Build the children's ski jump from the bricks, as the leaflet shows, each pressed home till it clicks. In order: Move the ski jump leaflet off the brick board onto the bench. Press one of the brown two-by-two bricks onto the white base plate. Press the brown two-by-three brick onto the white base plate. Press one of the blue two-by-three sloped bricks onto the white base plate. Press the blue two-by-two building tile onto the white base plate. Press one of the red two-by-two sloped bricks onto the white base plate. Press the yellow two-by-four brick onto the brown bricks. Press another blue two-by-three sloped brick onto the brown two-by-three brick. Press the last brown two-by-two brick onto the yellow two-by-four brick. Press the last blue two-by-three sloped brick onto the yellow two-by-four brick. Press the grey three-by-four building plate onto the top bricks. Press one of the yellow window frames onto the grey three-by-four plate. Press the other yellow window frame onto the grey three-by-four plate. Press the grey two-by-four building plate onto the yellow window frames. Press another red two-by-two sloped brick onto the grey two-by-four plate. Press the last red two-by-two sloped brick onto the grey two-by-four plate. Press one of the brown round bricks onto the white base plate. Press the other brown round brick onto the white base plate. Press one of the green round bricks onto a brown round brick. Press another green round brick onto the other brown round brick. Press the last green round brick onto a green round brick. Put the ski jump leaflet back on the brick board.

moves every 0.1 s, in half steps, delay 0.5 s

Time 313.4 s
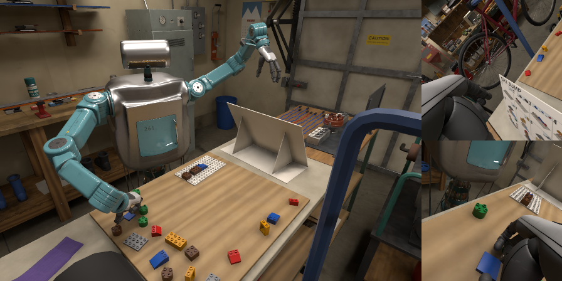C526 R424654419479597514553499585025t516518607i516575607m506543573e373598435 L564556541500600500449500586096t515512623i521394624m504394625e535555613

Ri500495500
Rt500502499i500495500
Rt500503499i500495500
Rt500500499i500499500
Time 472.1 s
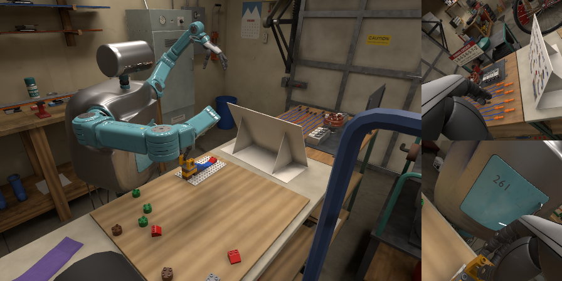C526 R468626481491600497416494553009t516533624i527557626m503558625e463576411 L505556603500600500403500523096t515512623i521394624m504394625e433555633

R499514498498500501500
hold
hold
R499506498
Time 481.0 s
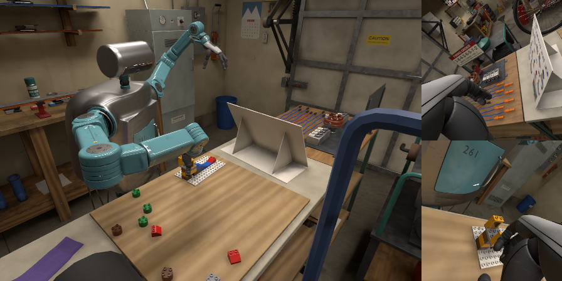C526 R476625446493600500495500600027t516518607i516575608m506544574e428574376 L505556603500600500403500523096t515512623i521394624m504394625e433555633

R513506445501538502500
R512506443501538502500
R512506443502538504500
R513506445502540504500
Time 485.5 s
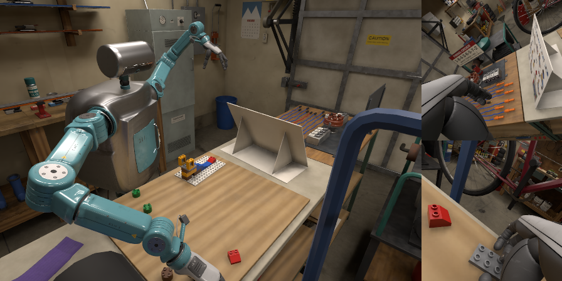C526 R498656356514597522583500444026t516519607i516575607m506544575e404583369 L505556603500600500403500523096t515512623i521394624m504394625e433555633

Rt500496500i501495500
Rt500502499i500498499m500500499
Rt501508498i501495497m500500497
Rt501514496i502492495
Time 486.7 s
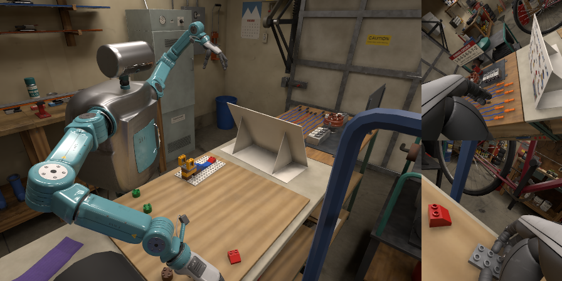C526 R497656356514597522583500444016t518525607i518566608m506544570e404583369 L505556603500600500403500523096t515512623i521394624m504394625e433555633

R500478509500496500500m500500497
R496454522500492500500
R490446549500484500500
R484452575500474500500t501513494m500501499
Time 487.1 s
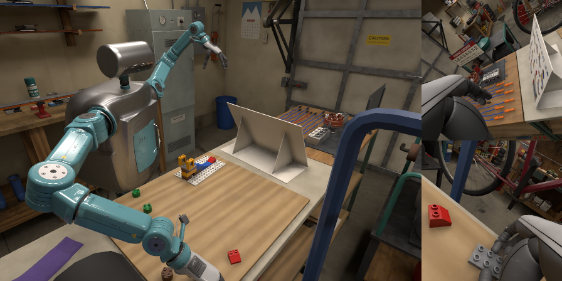C526 R497656356514597522583500444016t517525607i518566608m506544566e404583369 L505556603500600500403500523096t515512623i521394624m504394625e433555633

R480462593500468500500
R480466602500464500500
R479472604500464500500
R479474604503464501500
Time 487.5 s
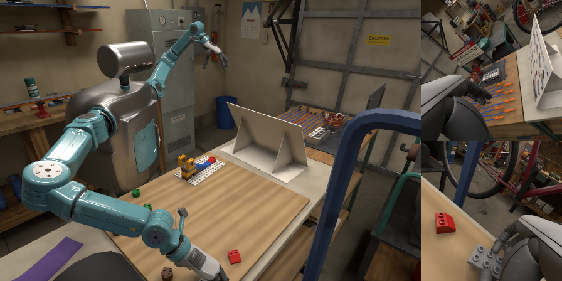C526 R496648361513597522586500450015t517524607i518566608m506544563e400581369 L505556603500600500403500523096t515512623i521394624m504394625e433555633

R480474606503462501500
R480476606500462500500
R480476606500464500500e515490499
R479476604503464501500e521486500
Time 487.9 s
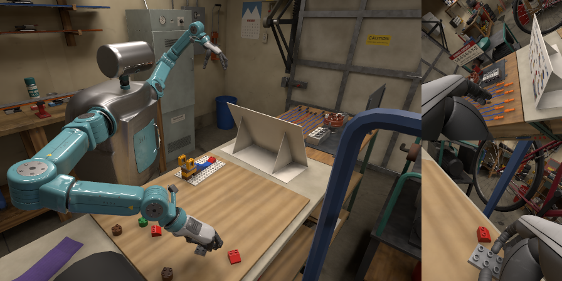C526 R492641382507597524596500472016t518525607i518566608m506545563e394581369 L505556603500600500403500523096t515512623i521394624m504394625e433555633

R479474604503464501500e528486501
R479476604501464502500
R480476606500462500500
R480476606502462499500
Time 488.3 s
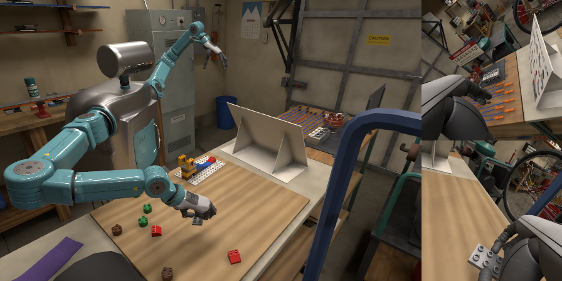C526 R487635407500597525600500502016t518525607i518566608m506545563e395580369 L505556603500600500403500523096t515512623i521394624m504394625e433555633

R478476607503464501500
R478476607501464502500
R480476606500464500500e574472519
R480476606502464499500e579466528
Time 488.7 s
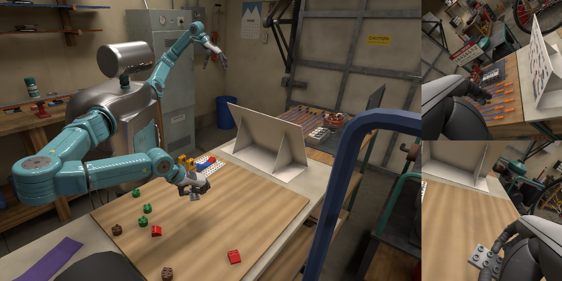C526 R483630427494597524597500526016t518525607i518566608m506545563e402577369 L505556603500600500403500523096t515512623i521394624m504394625e433555633

R479478604503464501500e582474533
R479482600501466502500e583480539
R482488589500470500500e573482538
R485496574502474499500
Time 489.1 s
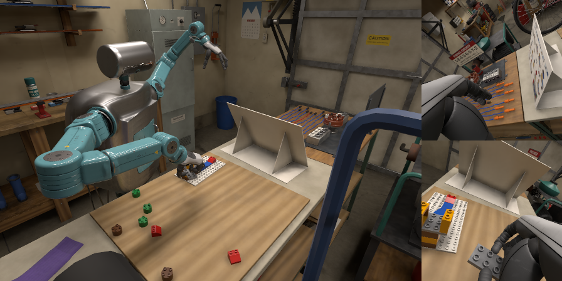C526 R478625449487597522586500550016t518525607i518566608m506545563e416573372 L505556603500600500403500523096t515512623i521394624m504394625e433555633

R490510549502484499500
R495520523500492500500
R499516507
hold
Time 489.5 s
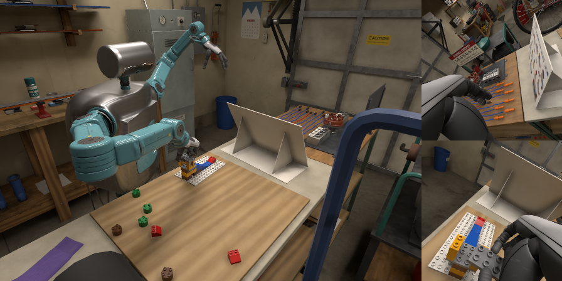C526 R474621470482597518571501570016t518525607i518566608m506545563e433567380 L505556603500600500403500523096t515512623i521394624m504394625e433555633

R500500500
hold
hold
R500506500503498501500
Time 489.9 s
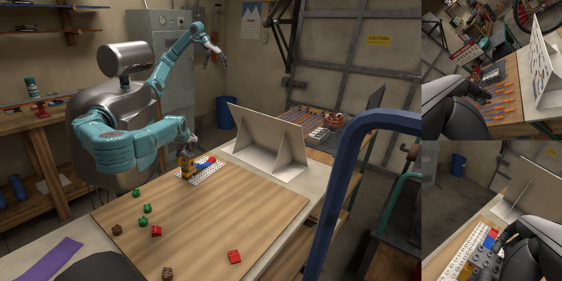C526 R472624477480597516565501576016t518525607i518566608m506545563e439568384 L505556603500600500403500523096t515512623i521394624m504394625e433555633

R500514500504496503500
R503516501502496504500
R504512500
R503510501
R500508500
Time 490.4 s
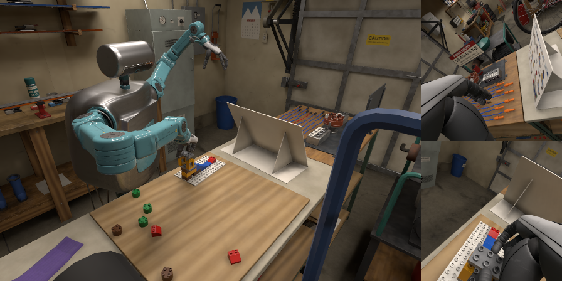C526 R472625477480596517565500576016t518525607i518566608m506545563e439568384 L505556603500600500403500523096t515512623i521394624m504394625e433555633

R496504500
R494502501
R495502498
R497502495
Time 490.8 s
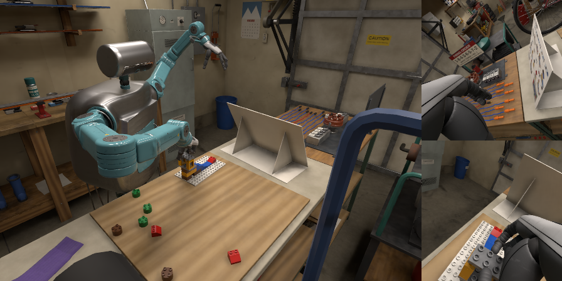C526 R473627477478596517564500577016t518525607i518566608m506545563e440570384 L505556603500600500403500523096t515512623i521394624m504394625e433555633

R503502496
R505502502
R502502504
R498502501
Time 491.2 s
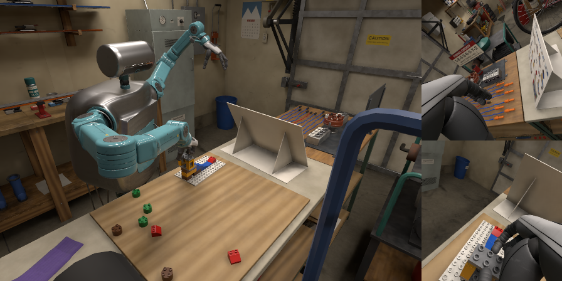C526 R472628477479596517564500577016t518525607i518566608m506545563e439571384 L505556603500600500403500523096t515512623i521394624m504394625e433555633

R499502498
R500502496
R501506497
R500508500
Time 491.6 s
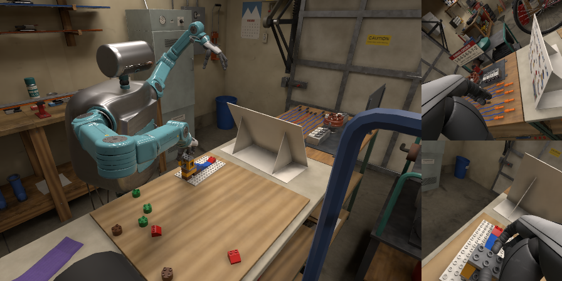C526 R472628477478596517563500577016t518525607i518566608m506545563e440571384 L505556603500600500403500523096t515512623i521394624m504394625e433555633

R500508500t499512495
hold
hold
R500504500t500506498i501493497
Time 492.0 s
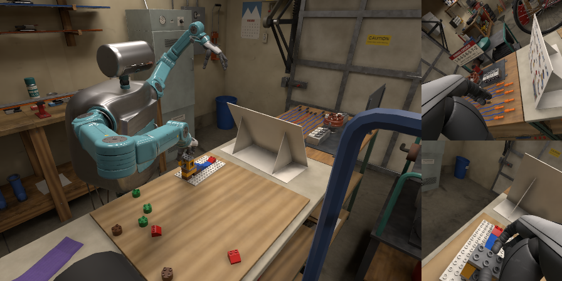C526 R472628477479596517563500577016t518525607i518567608m506545563e439571383 L505556603500600500403500523096t515512623i521394624m504394625e433555633

R500500500t501500500i500499500
Rt500499500i500501500
Rt500498500i500502500
Rt499497500i500503500
Rt499496500i499503500
Rt499495500i499506500m500499504
Rt499498499i499505499m500499506
Ri499503499m500500506
R500496500m500500506
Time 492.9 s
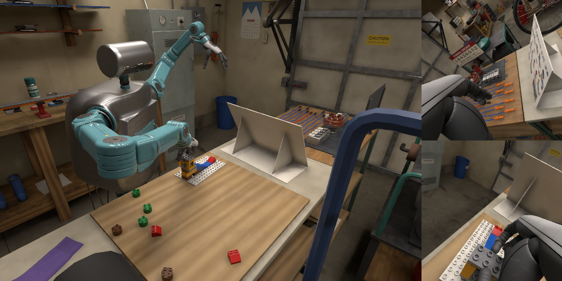C526 R472628477478596517564500577019t518523607i518569608m506545563e439571384 L505556603500600500403500523096t515512623i521394624m504394625e433555633

R500488500m500500506
R500482500t500505500i501494500
R500484500t500511500i501489500
R502488499t501510500i502488500
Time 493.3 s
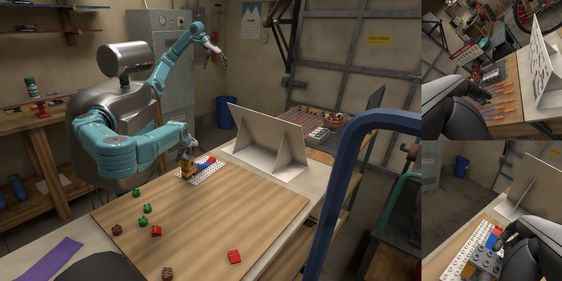C526 R472628477478596517564500577025t517519607i517574608m506544567e439571384 L505556603500600500403500523096t515512623i521394624m504394625e433555633

R504494495t501509500i501490500
R506498494i501495500
R506500494t500504500i500497500
R504504495t499498500i500498499
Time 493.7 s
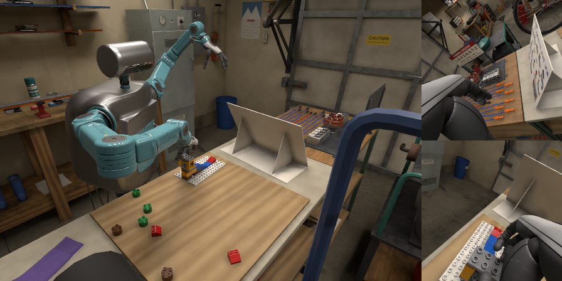C526 R472625477479596517564500577021t517522606i517571608m506544574e439570383 L505556603500600500403500523096t515512623i521394624m504394625e433555633

R501510497t500499498i501494497m500500498e501500502
R500516500t500501500i500499500m500500501e503502501
R498520501t500502499i500499500m500500501e503504501
R498522501t501506498i501495498m500500498
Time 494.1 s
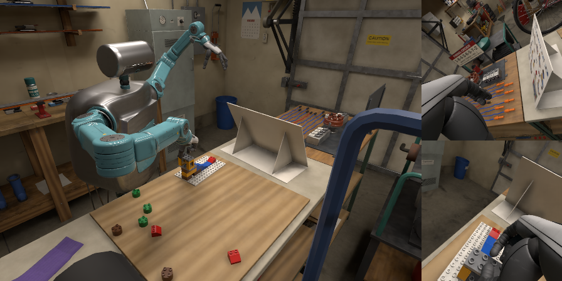C526 R473624476479596517564500577004t518533607i518560608m506544574e438570383 L505556603500600500403500523096t515512623i521394624m504394625e433555633

R500524500t501510496i502491496
R499526498m500500497
Rt500504500i500498500m500500497
Rt499501502i499501502m500500497
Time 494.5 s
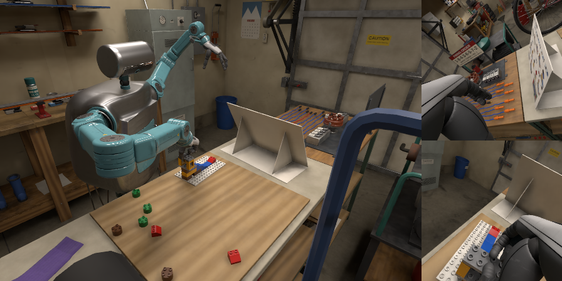C526 R473626476479596517564500577002t518533605i519556606m506544574e439570383 L505556603500600500403500523096t515512623i521394624m504394625e433555632

Rt499500503i499502503m500500497
Rt499498504i499503504m500500497
Rt499497504i499505504m500500497
R499526498
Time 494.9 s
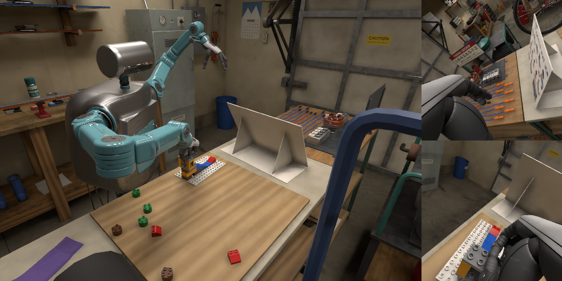C526 R474627476479596518564499577000t519539601i521552603m506544571e439571383 L504556603501600500403501523096t515512623i521394624m504394625e433555633

R499528498t499496504m500500501
R499530498i499506505m500500503
Rm500500504
Ri498506505m500500503
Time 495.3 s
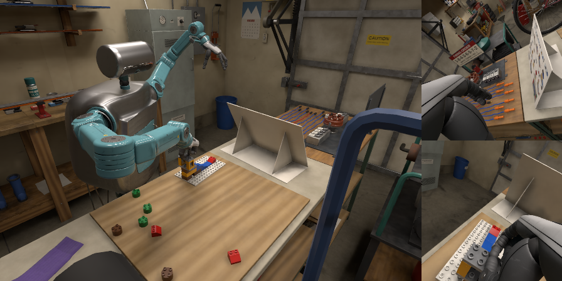C526 R473627476479596518564499577000t519539602i520552603m506544567e439570383 L504556603501600500403501523096t515512623i521394624m504394625e433555633

Rm500500503
hold
R499520498t499496505
R499504498t499495505i499507505m500500502
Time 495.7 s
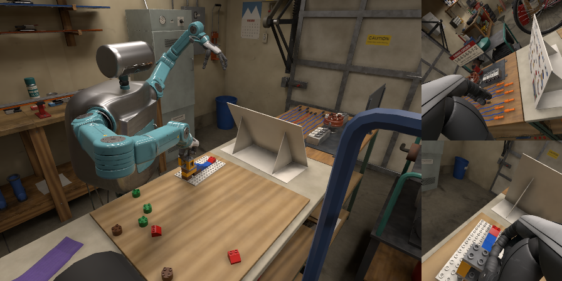C526 R473628476480596518564499577000t519539601i520552602m506544568e439571383 L504556603501600500403501523096t515512623i521394624m504394625e433555633

R499492498t499495505m500500502
R499486498i499506504m500500502
R498482501498500496500t499497502i499504502m500500502
R498482501495500491500i499502501
R499484503491500487500
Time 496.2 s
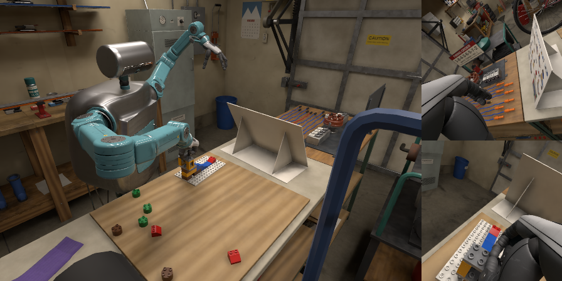C526 R473627476479596517564500577000t519537603i519555605m506544572e439570383 L505556603500600500403500523096t515512623i521394624m504394625e433555633

R497484504487500484500
R496484502484500484500
R496484502484500484500
R496484502487500484500e504470512
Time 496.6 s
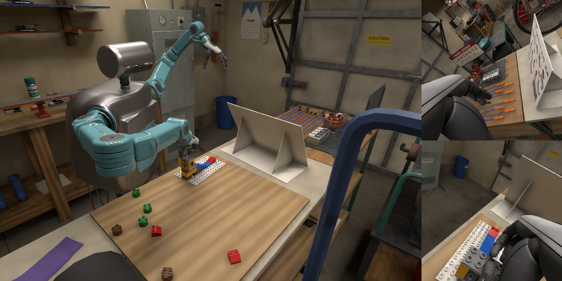C526 R473624476482597516564500577003t518534606i518560608m507543574e438568383 L505556603500600500403500523096t515512623i521394624m504394625e433555632

R498488501491500487500e501472511
R498492501493500492500e502482508
hold
R501500502499500498500
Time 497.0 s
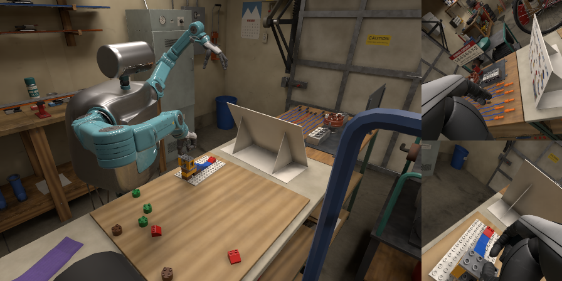C526 R473621476493600505564500577004t518533606i518560608m507543574e440563385 L505556603500600500403500523096t515512623i521394624m504394625e433555632

hold
hold
hold
Rt500497505i499504506m499500504
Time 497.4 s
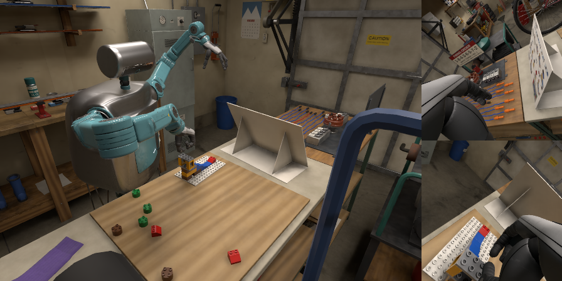C526 R473619476500600500564500577004t518533606i518560608m507543574e440559387 L505556603500600500403500523096t515512623i521394624m504394625e433555633

Rt500485514i498517515m499501519
Rt501469518i500533517m498528544
Rt501464512i506535509m498552545
Rt498470503i504525501m500554529
Rt497483498i506510499m502539508
Ri503506499m502519500
